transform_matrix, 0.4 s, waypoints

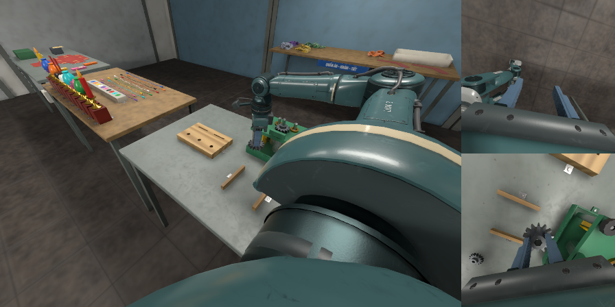R 340 -551 973, 0 2 -100, 57 -82 -2, 29. L 299 381 1149, 0 1 -100, 100 2 0, 60. Base. Head -52 41. Camera 81 -66 1380, 47 -59 -66, -78 -62 0
right matrix: 0.818 0.575 -0.002 0.340 0.575 -0.818 0.021 -0.551 0.010 -0.018 -1.000 0.973; gripper: 0.029
left matrix: -0.021 1.000 -0.004 0.299 1.000 0.021 0.012 0.381 0.012 -0.004 -1.000 1.149; gripper: 0.060
base: 0.000 0.000 0.000
head: -0.900 0.721

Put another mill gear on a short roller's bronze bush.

right matrix: 0.818 0.575 -0.003 0.355 0.575 -0.818 0.021 -0.625 0.010 -0.019 -1.000 1.061; gripper: 0.000
left matrix: -0.021 1.000 -0.005 0.299 1.000 0.021 0.012 0.381 0.012 -0.004 -1.000 1.149
